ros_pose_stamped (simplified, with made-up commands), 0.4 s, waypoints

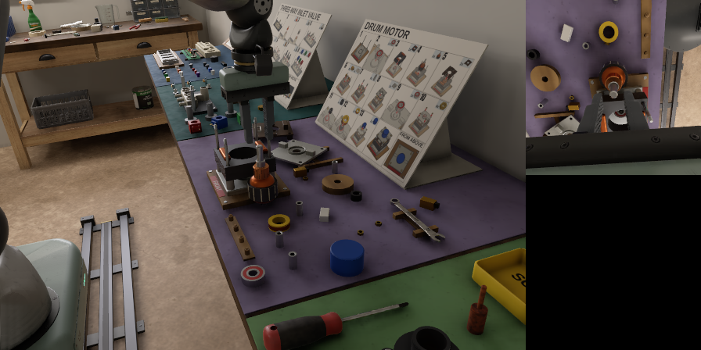R 492 137 149, 0 0 -100, -100 0 0, 27. Camera 300 -566 442, 24 86 -46, 95 -30 -7
pose: {position: {x: 0.4924, y: 0.1366, z: 0.1487}, orientation: {x: -0.708, y: 0.707, z: 0.001, w: 0.001}}
gripper: {position: 0.0274}

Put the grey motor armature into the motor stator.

pose: {position: {x: 0.4923, y: 0.1365, z: 0.1137}, orientation: {x: -0.708, y: 0.706, z: 0.000, w: 0.001}}
